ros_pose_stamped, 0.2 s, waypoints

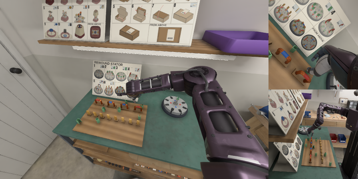R 567 -73 967, -3 -8 -100, 97 -23 -1, 13, tips 12 21 104, 13 57 105, 5 37 62, -8 34 55, -18 33 50. Base. Head -7 39. Camera 137 -13 1417, 77 -10 -64, -13 -99 0
pose: {position: {x: 0.5675, y: -0.0729, z: 0.9666}, orientation: {x: 0.784, y: 0.620, z: -0.037, w: 0.024}}
gripper: {position: 0.0134}
thumb: {thumb_x: 0.0121, thumb_y: 0.0212, thumb_z: 0.1042}
index: {index_x: 0.0125, index_y: 0.0574, index_z: 0.1054}
middle: {middle_x: 0.0054, middle_y: 0.0369, middle_z: 0.0620}
ring: {ring_x: -0.0080, ring_y: 0.0341, ring_z: 0.0553}
little: {little_x: -0.0183, little_y: 0.0333, little_z: 0.0501}
base: {forward: 0.0000, left: 0.0000, turn_left: 0.000}
head: {pan: -0.127, tilt: 0.687}

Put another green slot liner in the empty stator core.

pose: {position: {x: 0.5638, y: -0.0158, z: 0.9660}, orientation: {x: 0.833, y: 0.553, z: -0.021, w: 0.008}}
gripper: {position: 0.0135}
thumb: {thumb_x: 0.0123, thumb_y: 0.0210, thumb_z: 0.1042}
index: {index_x: 0.0128, index_y: 0.0571, index_z: 0.1059}
middle: {middle_x: 0.0053, middle_y: 0.0370, middle_z: 0.0622}
ring: {ring_x: -0.0080, ring_y: 0.0342, ring_z: 0.0553}
little: {little_x: -0.0181, little_y: 0.0333, little_z: 0.0493}
base: {forward: 0.0000, left: -0.0001, turn_left: 0.000}
head: {pan: -0.125, tilt: 0.689}
